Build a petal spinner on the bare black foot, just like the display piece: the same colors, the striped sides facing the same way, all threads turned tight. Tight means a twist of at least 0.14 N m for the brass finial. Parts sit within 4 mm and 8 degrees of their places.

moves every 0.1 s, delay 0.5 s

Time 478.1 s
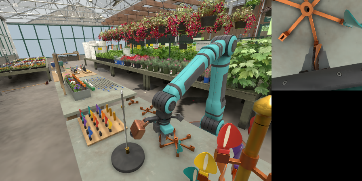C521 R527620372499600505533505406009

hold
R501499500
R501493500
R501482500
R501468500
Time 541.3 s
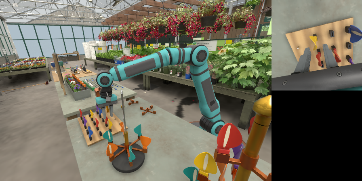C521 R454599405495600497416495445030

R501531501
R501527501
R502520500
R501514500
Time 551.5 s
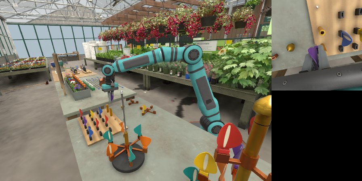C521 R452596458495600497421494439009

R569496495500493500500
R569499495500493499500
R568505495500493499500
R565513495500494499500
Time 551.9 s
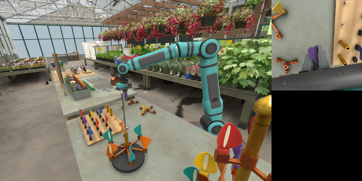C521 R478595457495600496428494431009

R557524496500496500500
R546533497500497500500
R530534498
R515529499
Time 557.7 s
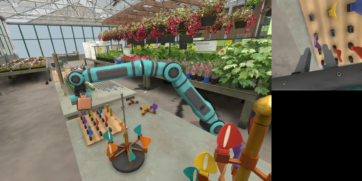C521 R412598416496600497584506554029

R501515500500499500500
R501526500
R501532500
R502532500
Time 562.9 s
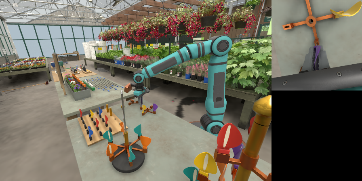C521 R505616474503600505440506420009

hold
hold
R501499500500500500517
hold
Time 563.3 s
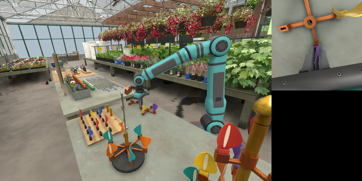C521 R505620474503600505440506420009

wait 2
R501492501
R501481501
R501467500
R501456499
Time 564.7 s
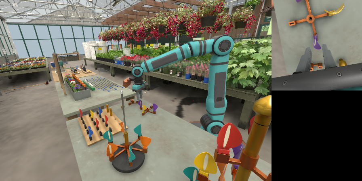C521 R502601472503600505439505421026

R430500475497509503500
R431499475498509503500
R430499475498509503500
R430500474498509503500
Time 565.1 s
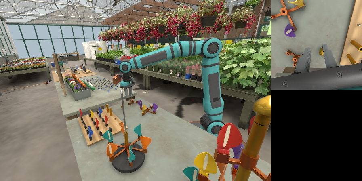C521 R479593463502600503432503427029

R431502475498508503500
R433504476498506503500
R444508480499504502500
R460513486
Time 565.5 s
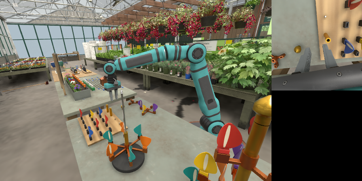C521 R453593453499600499423499436029

R478512491
R491506496
hold
hold
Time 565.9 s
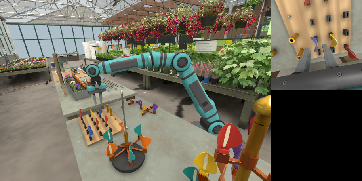C521 R426594442496600497417495444029

hold
R501507501
R501516501
R501526501
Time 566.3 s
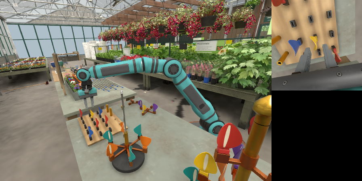C521 R415598437496600497416495446029

R502531500
R502531500
R501527500
R501520500
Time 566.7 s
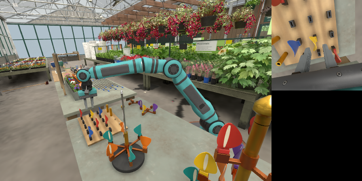C521 R415600438495600497416494446029

R501514500
R502507500
R501501500500500501471
hold
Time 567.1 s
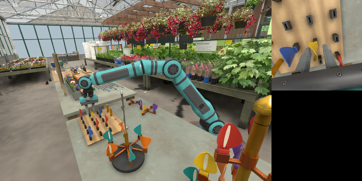C521 R415612438495600497416494446029

R501498500500500500500
hold
R501497500
R501490501
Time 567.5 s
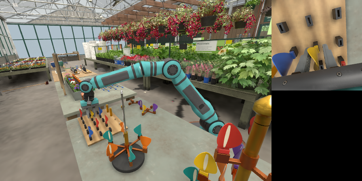C521 R415617438495600497416494446028

R502481501
R505470500
R512463500500498500500
R529462500500494500500
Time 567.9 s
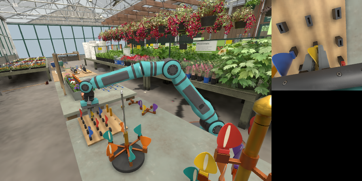C521 R415617438495600497416494446009

R547467501500488500500
R562476500500480500500
R569485500500473500500
R572493501500466500500
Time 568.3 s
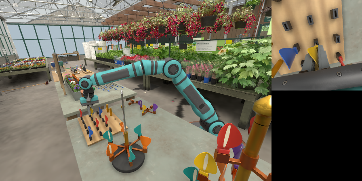C521 R416610438495600497416494445009

R572497503500462500500
R572499506500461500500
R572500510500460499500
R571499514500460499500
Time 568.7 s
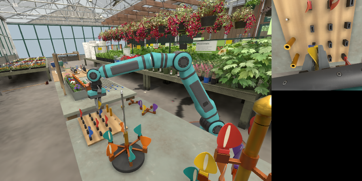C521 R434599438495600496429494430009

R570499519500460499500
R568499524500460500500
R567500528500460500500
R564500532501461500500
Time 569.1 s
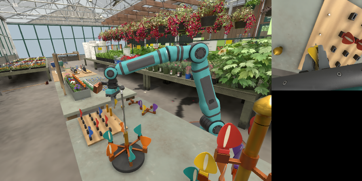C521 R461599441497600494470494405009

R563500536501462499500
R561501539501465499500
R560505539500470499500
R556512537500478499500
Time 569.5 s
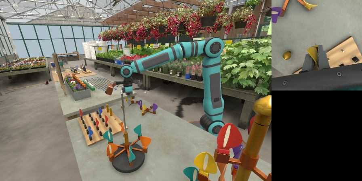C521 R487599450501600494524494403009

R550519533501485499500
R535524524501492500500
R520524514
R508516507
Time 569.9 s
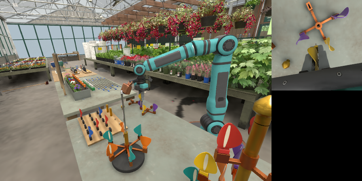C521 R510600464503600496567495426009

hold
R501500501500500500500
hold
R501499500
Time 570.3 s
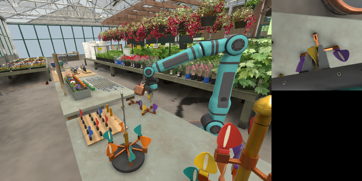C521 R526608475504600496579495439009

R501501500
R501507500
R501511500
R501512500
R501511500
R501511500
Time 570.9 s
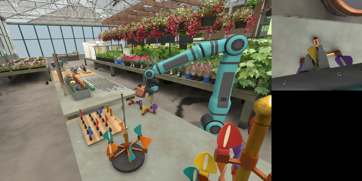C521 R527611477504600497579495439009

R501511500
R501511500
R501508500
hold
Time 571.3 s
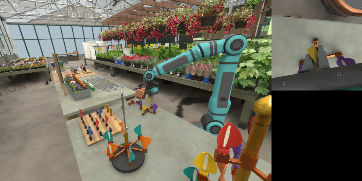C521 R527615477504600497579494439009

hold
R501501500500500500534
hold
R501500500
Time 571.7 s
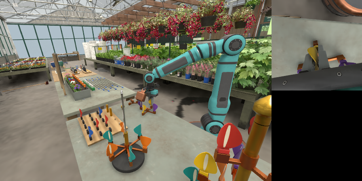C521 R527620477504600497579495439009

hold
R501498500499500501500
R501500501496500504500
R501501501492500508500
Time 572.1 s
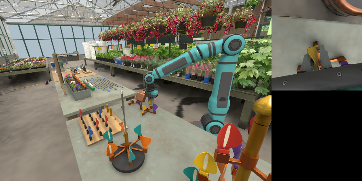C521 R527621476504600496579494439026

R502502500486500513500
R502503500481500518500
R501503500478501521500
R501503501478501522500
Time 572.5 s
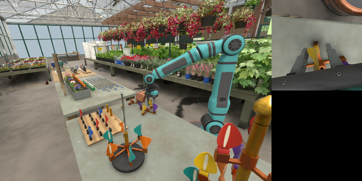C521 R527621476504600496579494440043

R500504501478501521500
R501503501479501520500
R500502501482501517500
R501501501487501513500
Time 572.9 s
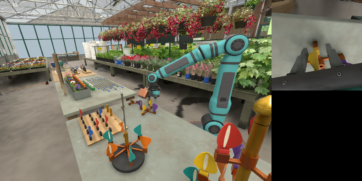C521 R527622476486596475580496440043

R501500500493501507500
R501499500497501503460
R501498500499500501460
R501499500500500500469
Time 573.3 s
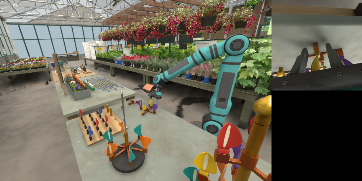C521 R527624477463578449580499440043

hold
R501497500
R502491499
R501481498500499500500
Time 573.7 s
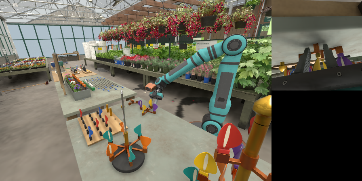C521 R527624477456569443579500439020

R499469490
R496460483499498501500
R495456473499497501500
R494456468499495501500
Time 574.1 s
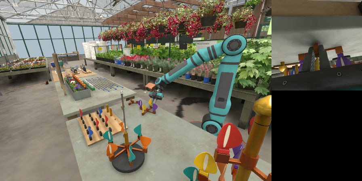C521 R527624477456569443579500439011

R492457463499493500500
R492458461499491500500
R492458461499489501500
R493458460499488501500
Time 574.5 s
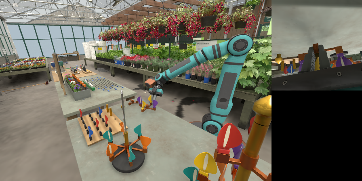C521 R526612472457570442580500441011

R493459460499487501500
R493459460499486501500
R492459460499485501500
R492459460499485500500
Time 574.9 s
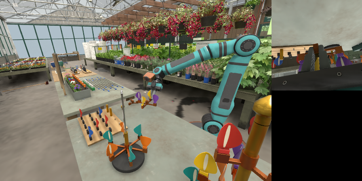C521 R523597458463570439586500449011

R493459460498485500500
R493459461498486500500
R493459461498486500500
R492459461499485500500
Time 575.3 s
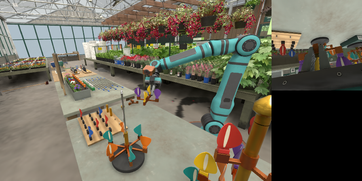C521 R521581443474570434593501464011

R493459460499485500500
R492460461499485500500
R492460461498486501500
R490460461498486500500
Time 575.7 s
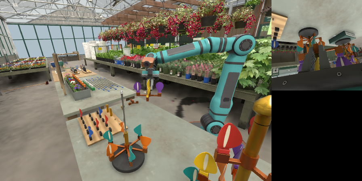C521 R518567427487570430598500483011

R487461461499486500500
R483463461499486500500
R479466461499486500500
R476468462498486500500
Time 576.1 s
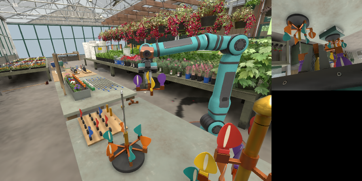C521 R516552412501570429600500502011

R469474465498488500500
R463480468498490500500
R456488472499492500500
R453495476499493500500
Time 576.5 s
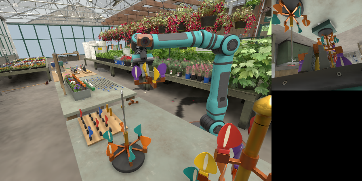C521 R511538397514570430598500520011

R454502480
R459506483499498500500
R471509487499499500500
R482511492
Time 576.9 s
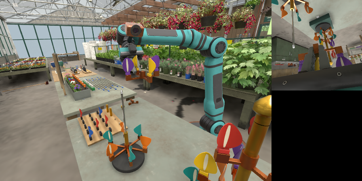C521 R499529383525570433594500535011

R493507497
hold
hold
hold
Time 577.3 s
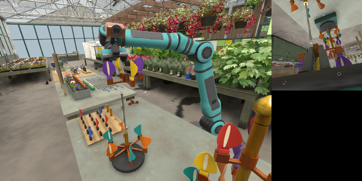C521 R481530375529570435591500540011

hold
R501504500
R501509499
R501512499
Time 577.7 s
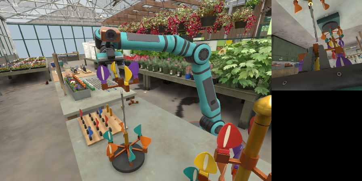C521 R478533373529570434591500541011

R501511500
R501511501
R502509501
R502506500
hold
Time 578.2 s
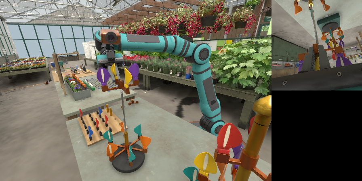C521 R478536373529570434591500541011

hold
hold
R501509501
R501522501
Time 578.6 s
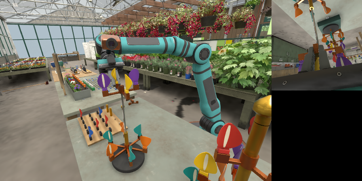C521 R478540373529570434591500541011

R501537500
R502545500
R502549500
R501551500
R501550500
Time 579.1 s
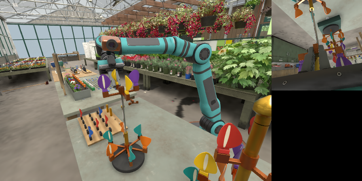C521 R478542373529569434591501541011

R501550500
R501544500
R501538501
R501527501
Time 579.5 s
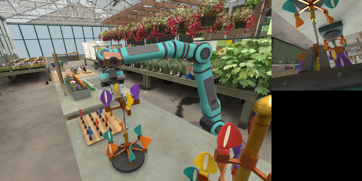C521 R478558373529569434591500541011

R502519500
R502509500
hold
hold
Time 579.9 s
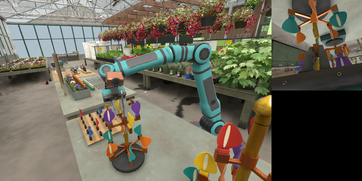C521 R478578373529569434591500541011

R501498500
hold
R501498500500500500527
hold
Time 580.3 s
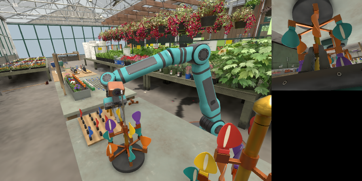C521 R478587373529570434591500541011

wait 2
R500495504
R497488511
R494478519
R491470526501500501500
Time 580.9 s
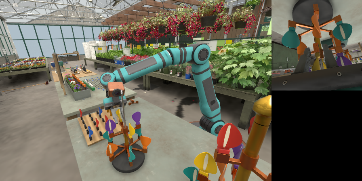C521 R478587373529570434591500541038

R491470527504499501500
R492476526507499502500
R492489527512498505496
R490503536519498509500
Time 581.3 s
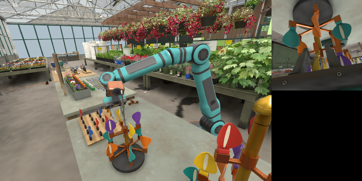C521 R477585375529570434591500541038

R487512544526497511500
R486515546529497513500
R486516545530496514500
R487515545530496514500
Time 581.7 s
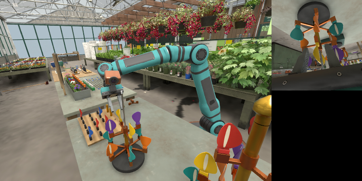C521 R473575384528573438591500541038

R486515545530496514500
R485514544530496515500
R485513544530496516500
R486511544530496516500
